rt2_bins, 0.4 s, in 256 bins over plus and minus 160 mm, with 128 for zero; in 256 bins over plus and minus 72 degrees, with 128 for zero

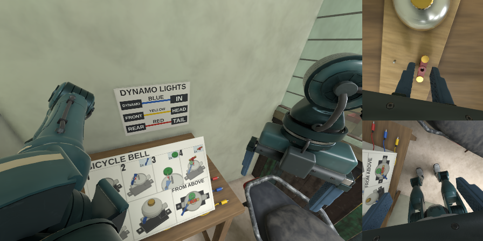R 352 6 336, 0 0 -100, 0 -100 0, 110. L 79 712 47, 0 0 -100, 72 -70 0, 27. Base. Camera 100 56 588, 68 53 -51, 62 -79 0

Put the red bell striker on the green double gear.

0 128 128 128 128 128 128 0 128 128 123 128 128 128 193 128 128 128
